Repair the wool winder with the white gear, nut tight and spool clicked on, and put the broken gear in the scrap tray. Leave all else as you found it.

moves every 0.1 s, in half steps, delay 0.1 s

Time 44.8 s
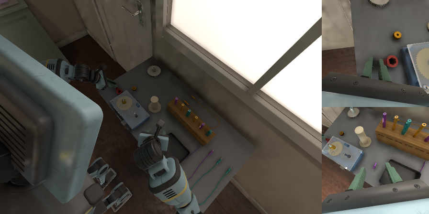C564 R498662299510581558599499483056e529661215 L431693385554581523535504406016e326640362

hold
L500504500
L500502500502500502520
hold
hold
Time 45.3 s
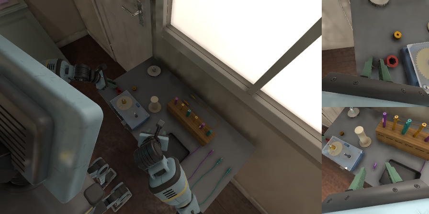C564 R498662299510581558599500483056e529661215 L431693385553581523535504406033e326640362

L500498500
R498500502 L498496500
R493502511500504500500 L496486498
R483506523500508500500 L492474497
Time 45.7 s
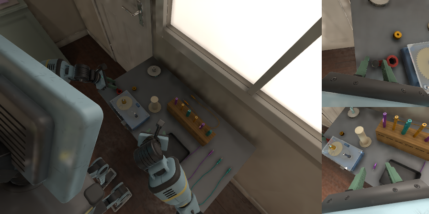C564 R497662300511581558598500482056e529661216 L430692385553581524535504406036e325640362

R469510544500514500500e490490561 L484450497500496500500
R456514563500524500496e491464583 L476430498498488500500e479468491
R451516573500532498500e486442597 L470428502498478500500
R451516573500536498495e477434602 L468436508498468500500
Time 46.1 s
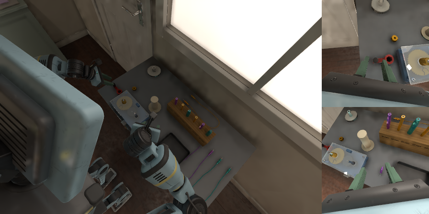C564 R489665312521581555594499466052e526655232 L426679384551581528543504410036e321635360

R453516571502538498500e468434598 L471448512498464500500
R454516569506538496497e458432595 L473454514498462498500
R453516571508538495500e448430594 L473454514500464496500
R451514573508536495500e438430590 L473456514500470496500
